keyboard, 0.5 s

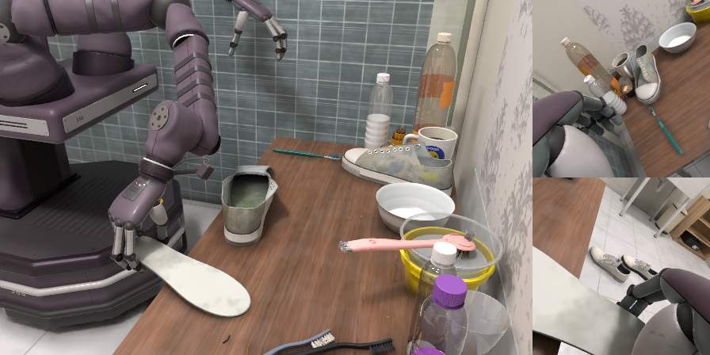R -218 511 672, 0 100 0, -60 0 -80, 32, tips 16 14 139, 24 62 141, 6 60 140, -9 32 67, -22 32 60. L -32 260 1232, 0 100 0, -96 0 29, 114, tips 15 24 137, 21 -109 141, 4 -109 141, -13 -110 136, -28 -111 118. Camera 521, 0 46 89, 100 0 0

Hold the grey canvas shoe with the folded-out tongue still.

R> d13 r63 s9 x1 thumb 0 -1 0 ring 0 0 1 little 0 0 1
